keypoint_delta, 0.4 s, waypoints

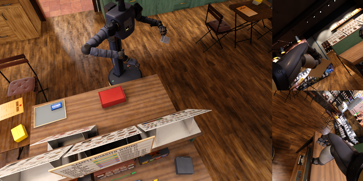R -38 1244 1153, 8 100 1, 99 -8 7, 63, tips 15 8 125, 21 86 125, 4 86 126, -13 86 122, -27 88 109. L 285 1160 1560, 14 50 -86, -8 87 49, 0, tips 15 -41 123, 21 -53 125, 4 -51 125, -12 -47 121, -27 -50 109. Base. Camera 1382, -1 82 57, 100 1 0

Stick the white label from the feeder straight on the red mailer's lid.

R499500500504500500495500499t500500500i500500500m500500500r500501500 L499500499t499490496i499507497m501504498r500500500l500499500 B551494362
